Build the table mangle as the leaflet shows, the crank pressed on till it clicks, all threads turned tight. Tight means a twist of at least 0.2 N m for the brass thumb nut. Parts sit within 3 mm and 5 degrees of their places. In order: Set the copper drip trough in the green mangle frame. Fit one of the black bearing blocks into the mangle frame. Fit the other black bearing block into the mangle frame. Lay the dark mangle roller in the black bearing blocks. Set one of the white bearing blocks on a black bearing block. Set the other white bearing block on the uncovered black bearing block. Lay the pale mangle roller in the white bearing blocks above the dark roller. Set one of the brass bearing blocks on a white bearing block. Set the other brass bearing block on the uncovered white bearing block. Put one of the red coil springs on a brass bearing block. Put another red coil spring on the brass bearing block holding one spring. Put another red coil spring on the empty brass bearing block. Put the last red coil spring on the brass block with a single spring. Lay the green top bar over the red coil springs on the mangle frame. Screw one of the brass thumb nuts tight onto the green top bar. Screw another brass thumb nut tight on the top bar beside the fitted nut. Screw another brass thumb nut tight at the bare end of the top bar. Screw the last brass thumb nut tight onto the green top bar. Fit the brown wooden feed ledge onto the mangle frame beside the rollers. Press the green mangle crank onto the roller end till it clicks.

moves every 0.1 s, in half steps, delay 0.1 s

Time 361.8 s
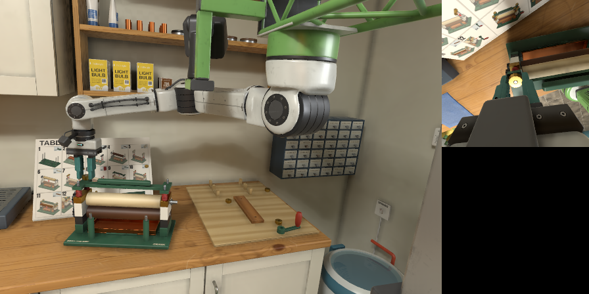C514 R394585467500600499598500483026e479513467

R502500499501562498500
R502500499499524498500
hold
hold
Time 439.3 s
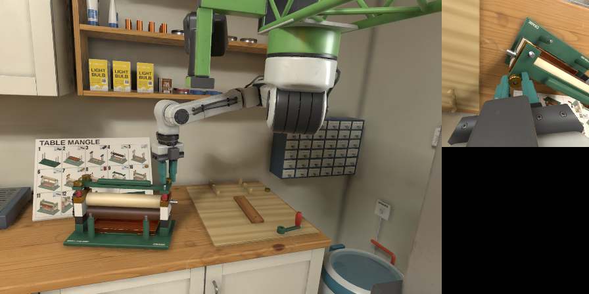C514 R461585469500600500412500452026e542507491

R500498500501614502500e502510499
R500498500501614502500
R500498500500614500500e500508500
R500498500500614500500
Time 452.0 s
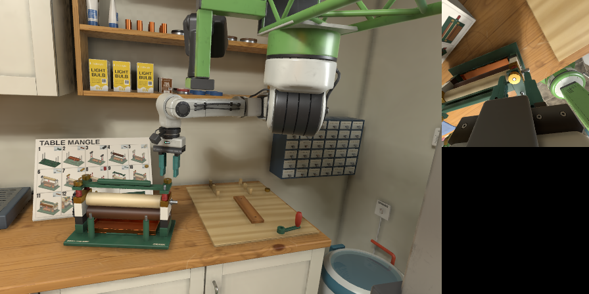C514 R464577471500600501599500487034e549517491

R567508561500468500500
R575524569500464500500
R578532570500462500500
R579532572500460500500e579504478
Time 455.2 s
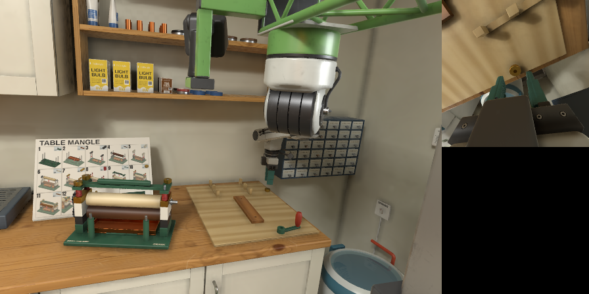C514 R565616565500600500498500600042e574532483

R500514500
R498520501
R498526501
R498530501
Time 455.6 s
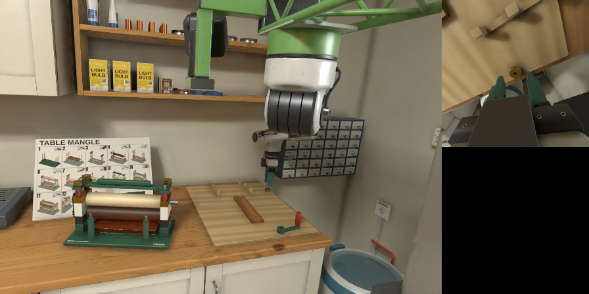C514 R565619565500600500498500600042e571535483

R500528500
R498526501
R500522500
R500514500
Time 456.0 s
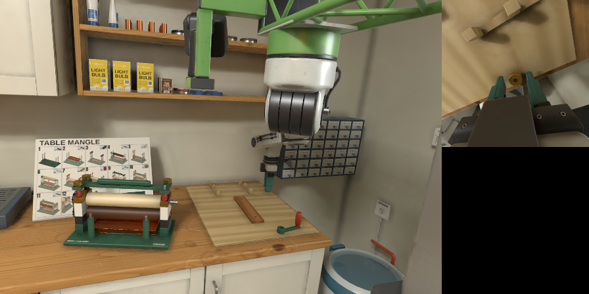C514 R565625565500600500498500600042e565539484

hold
hold
hold
R499498498500498500473
hold
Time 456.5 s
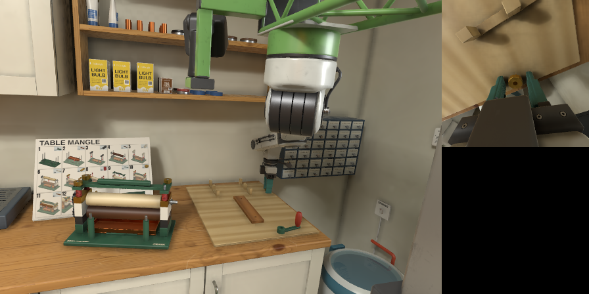C514 R565627565500600500498500600042e565539484

hold
R500500500
hold
R500500500
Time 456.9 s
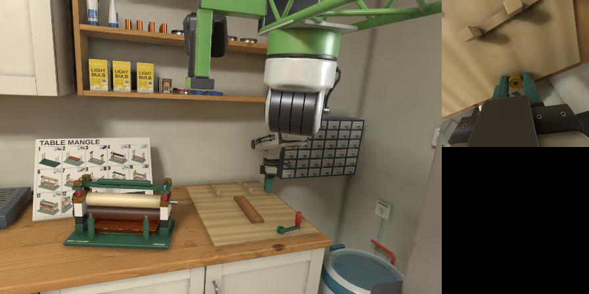C514 R565627565500600500497500600026e565539484

hold
hold
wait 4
R500502500
hold
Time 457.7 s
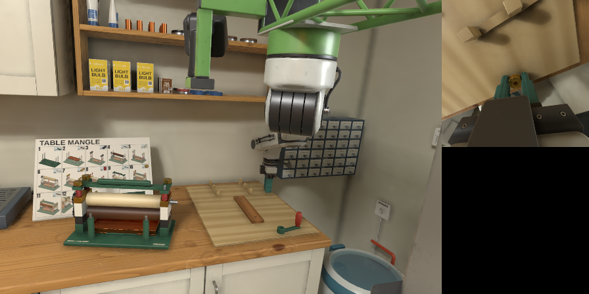C514 R565627565500600500497500600025e565539484

hold
R498490501
R497478497
R490460486500496500500e564464491
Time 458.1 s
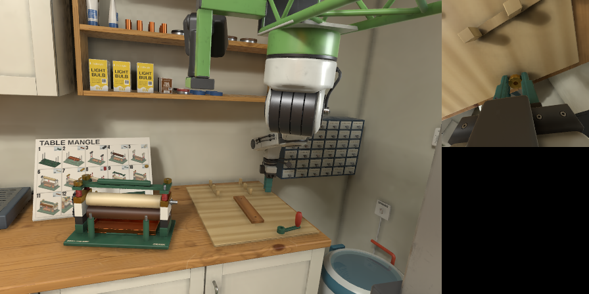C514 R565626565500600500497500600025e565539484

R477450473500490500500
R461448455500482500500
R446454441500474500500
R436460428498470501500
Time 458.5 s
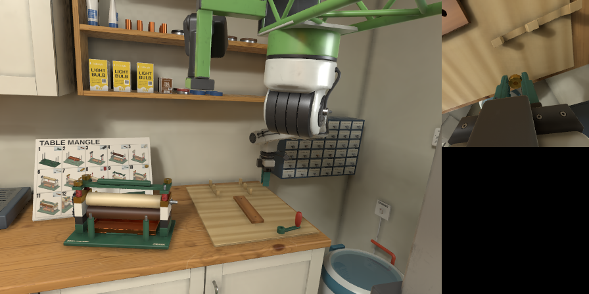C514 R557615557500600501485499599025e584529479

R430464421498468501500e548464479
R427466418498466501500e535464485
R425466418498466501500e526468488
R425466418498466501500e517472493
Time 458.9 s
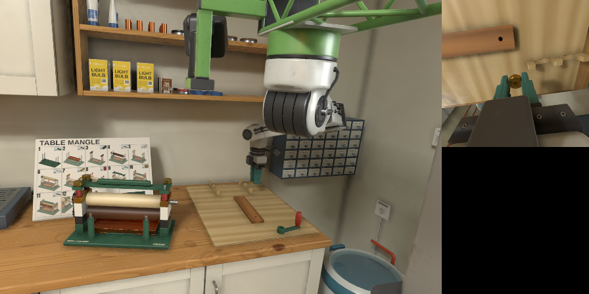C514 R542607540500600501462500592025e593522475

R425466418500466500500
R425464418500466500500
R425464420498466501500
R425466420498466501500e486478510
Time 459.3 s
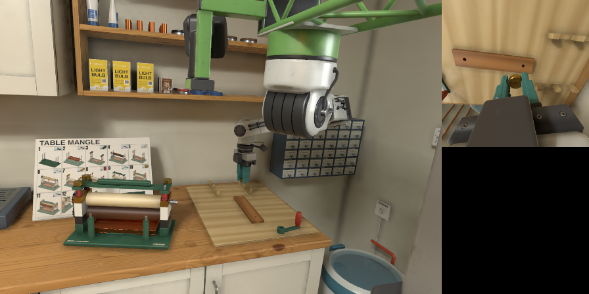C514 R526600522500600501440500580025e594517475

R425468418498466501500e479476515
R427466418500466500500
R427466420500466500500
R425466420498466501500
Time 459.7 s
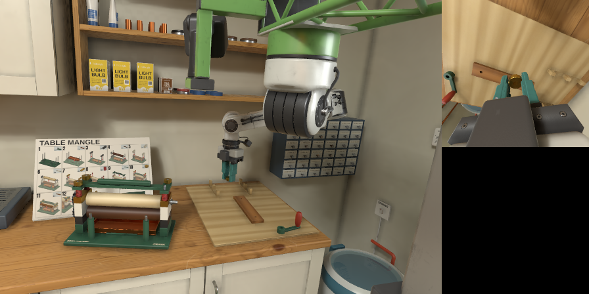C514 R511593505500600501422500563025e589513478

R425466420498466501500
R427466420500468500500
R427466420500468500500e439478527
R427466418498466501500e431476527
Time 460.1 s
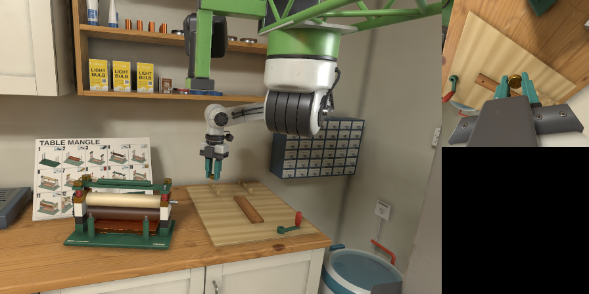C514 R495586488500600501409500542025e579509484

R427464420498466501500e428476526
R427466420500466500500
R425468420500466500500
R427466420498468501500
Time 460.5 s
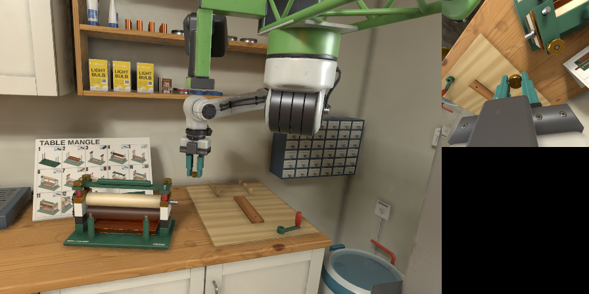C514 R479579471500600501402500517025e562505489

R430466423498470501500
R440472433500472500500
R450478446500472500500e425484502
R471486467500450500500e461488502
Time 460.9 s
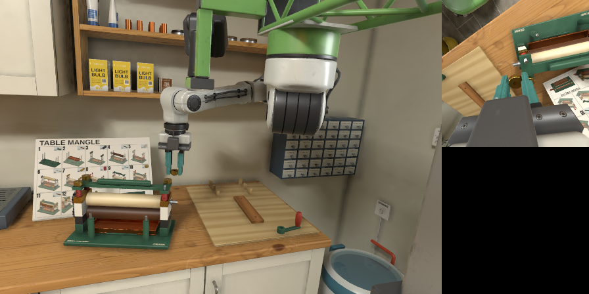C514 R466573456500600501400500496025e544502491

R490494486500424500500e485498500
R499498498498408501500
R500500500498404501500e502500499
R501500502500404500500
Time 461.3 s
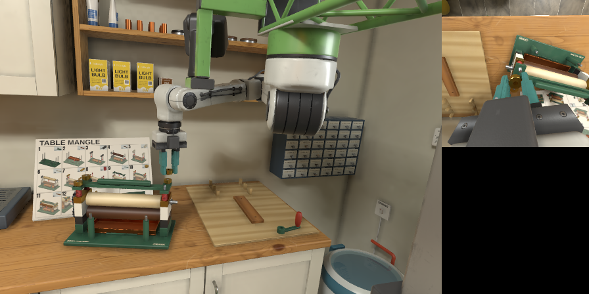C514 R465572455500600500422500438025e542502491

R500498500502404499500
R500498500500404500500
R500500500500408500500e498498499
R502500499500438500500
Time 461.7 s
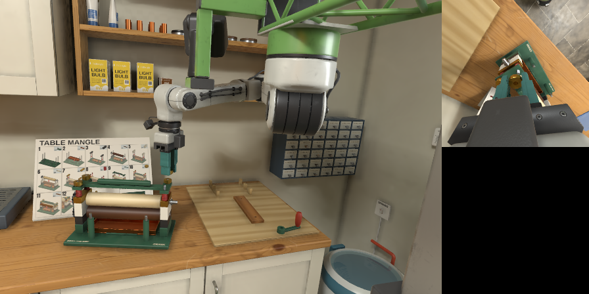C514 R465572455500600500479500402025e542502491

hold
R500498500500496500500
hold
hold
R491516499499486498500
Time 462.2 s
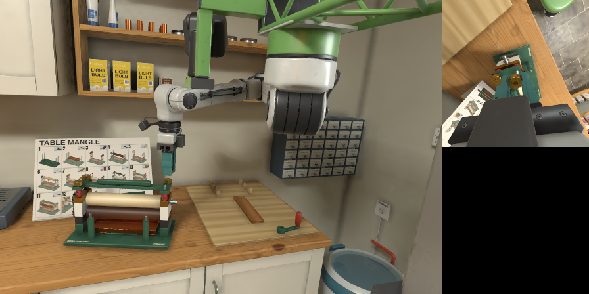C514 R465572455500600500491500400025e542502491

R482534497499470498500
R483540499500464500500
R491534499501464502500
R498526499500464500500
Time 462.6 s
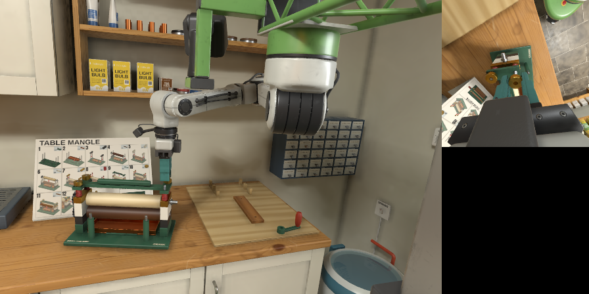C514 R462579455501600500511500401025e538507491

R498522501500464500500
R500518500498464501500
R500518500498466501500
R500510500500478500500
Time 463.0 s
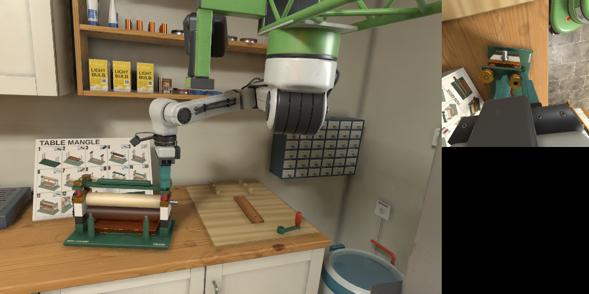C514 R462583454500600500537499407025e538510491

hold
hold
R502502499500548500500e499504498
R502502499500594500500
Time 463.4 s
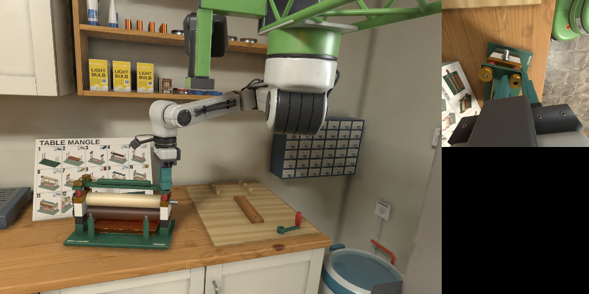C514 R462584455500600500540500408025e538510491

R502502499500614500500e500516500
R500502500502616499500
R500502500502616499500
R500502500500616500500e502516499
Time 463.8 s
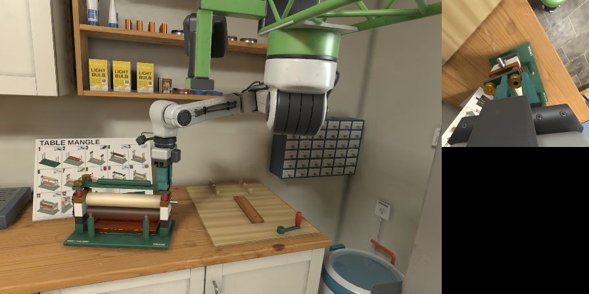C514 R462584455500600500462500408025e538514491

R502502499500616500500
R502502499500616500500
R500502500500616500500
R500502500502616499500e502518499
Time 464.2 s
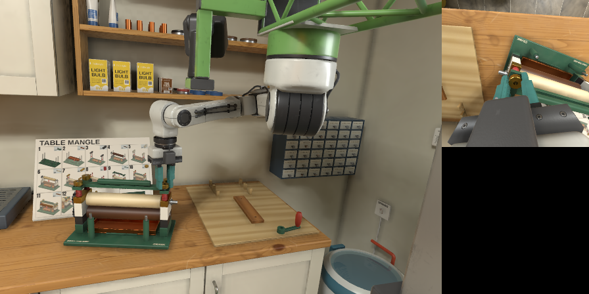C514 R462584455500600500406500466025e539518491

R500502500502616499500
R500502500500616500500
R500502500500616500500e504520499
R500502500500616500500
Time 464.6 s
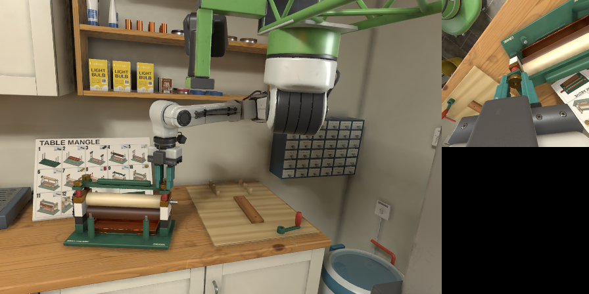C514 R462584455500600500412500547025e540522491

R500502500500616500500
R500502500500614500500e499522496
R500502500500614500500
R500502500500616500500
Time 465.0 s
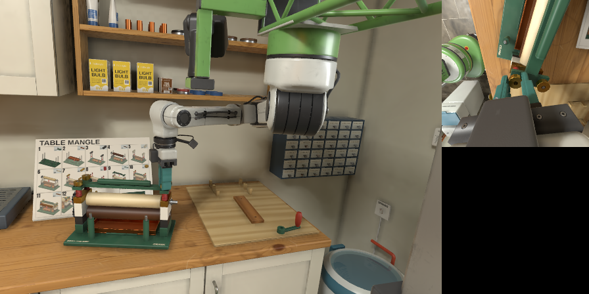C514 R462584455500600500466500594025e540525490

R500502500500616500500e501522496
R500500500502616499500
R500500500502614499504
R500500500500614500500
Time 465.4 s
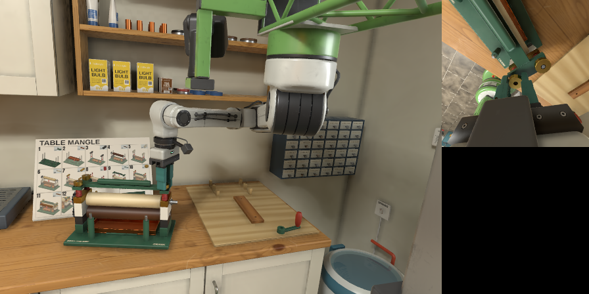C514 R462584455500600500556500583024e540531489

R500500500500614500500e500524494
R500500500500614500500e500498500
R500500500500614500500e501486504
R500500500502610499510e496496501
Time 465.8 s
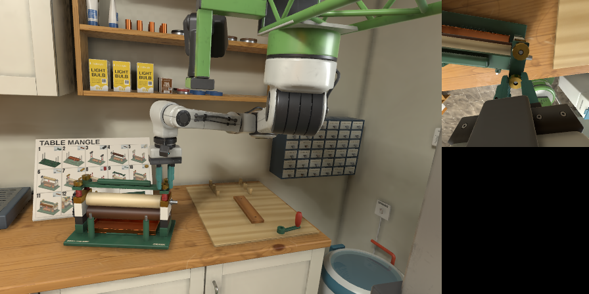C514 R462584455500600500599500514024e540533489

R500500500502596499507
R501500498500570500500
R502500499498514501500
R500500500500458500500e501486504
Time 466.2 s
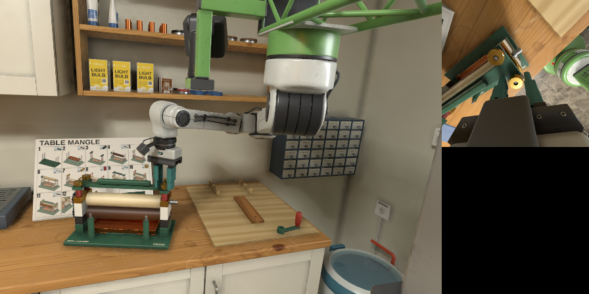C514 R462584454500600500590500457034e540535488

R500500500500418500500
R499498498500396500500
R500498500500388500500e500472506
R500500500500386500500
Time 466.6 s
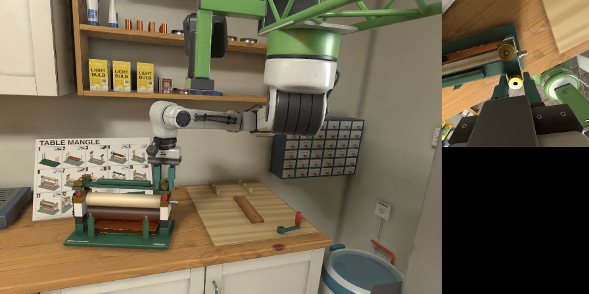C514 R462584455500600500599500517031e540530489

R500500500500386500500
R500500500499386498500e497474505
R500498500499386498500
R500498500498386501500
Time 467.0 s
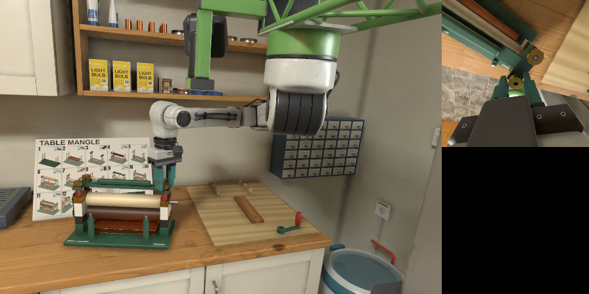C514 R462584455501600500553499585031e539525490

R500500500498386501500e499478502
R502500499500386500500
R499500498500386500500
R499498498500386500500e494478502
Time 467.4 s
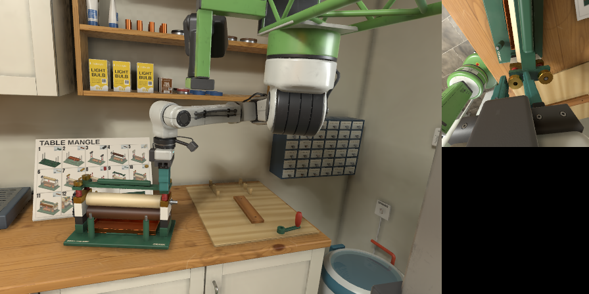C514 R462584455501600500473500596031e539521491

R500498500500386500500
R502498499500386500500e501478502
R502500499498386501500
R500500500500386500500
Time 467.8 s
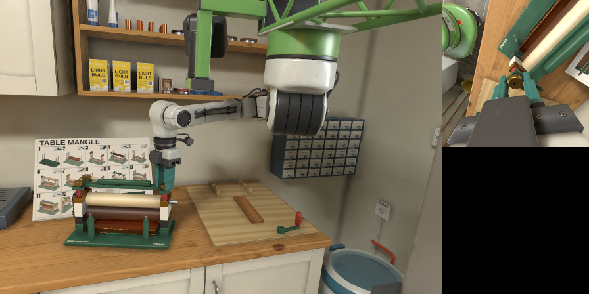C514 R462584454500600500416500553031e539517491

R500500500500388500500e496478501
R500498500500386500500
R500498500500386500500
R500500500500386500500e499482502
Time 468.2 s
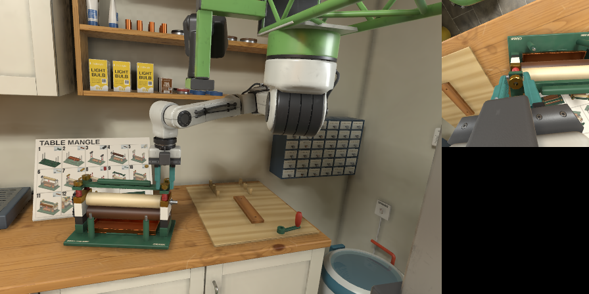C514 R462584455500600500407500463031e538512491

R500500500500386500500
R500498500498386501500
R500500500498386501500e498486499
R500500500500386500486
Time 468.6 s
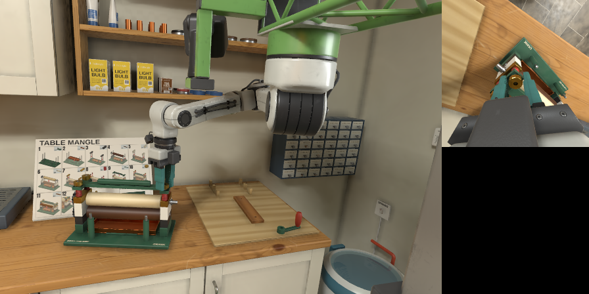C514 R462584455500600500465500406031e538509491

R500500500500386500500
R500500500500394500500e493484498
R500498500500432500500
hold
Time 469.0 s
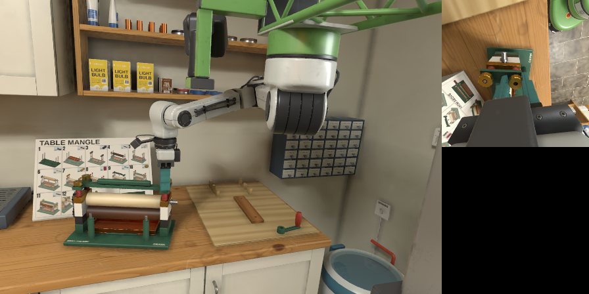C514 R462584455500600500541500409026e537506491

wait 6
R500496500
hold
hold
R500496500500546500500
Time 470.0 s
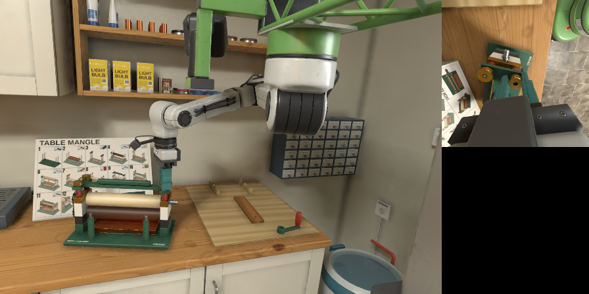C514 R462584455500600500545500411025e537506491

R500496500500592500500
R500496500500612500500e504512501
R500498500502614499500
R500496500502614499504
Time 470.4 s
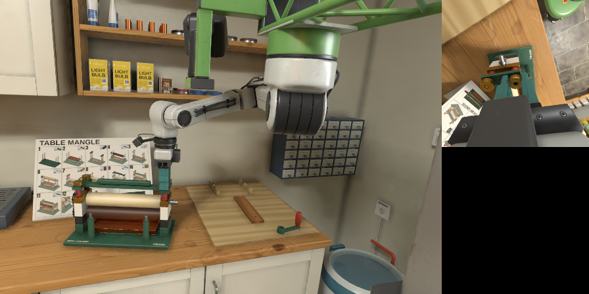C514 R462584455500600500483500401024e538509491

R500496500500614500500e504510501
R500496500502614499500
R500496500502614499500
R500496500500614500500e502516499
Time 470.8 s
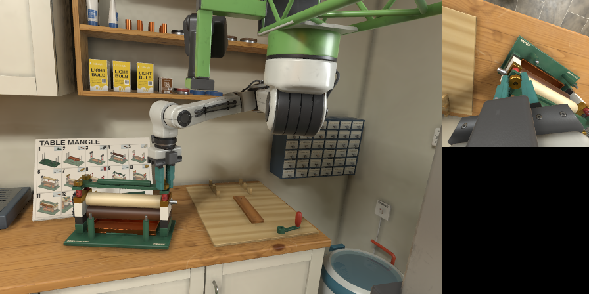C514 R462584455501600500415500447024e538513491

R500496500500614500500
R500496500502612499500
R500496500502612499500e504512501
R500496500502614499500
